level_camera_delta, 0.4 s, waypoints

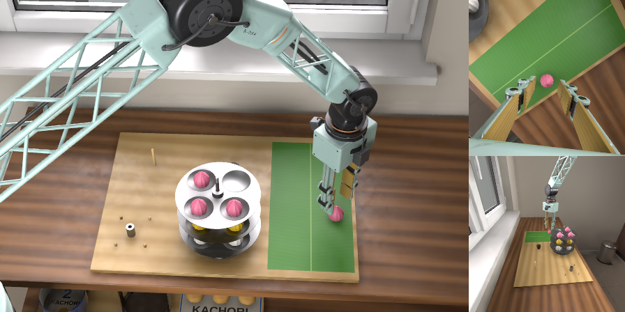R 209 1423 1135, 0 100 0, 74 0 67, 54. Base. Camera 1509, -2 75 67, 100 2 0

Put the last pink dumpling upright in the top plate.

R501542500500500500486
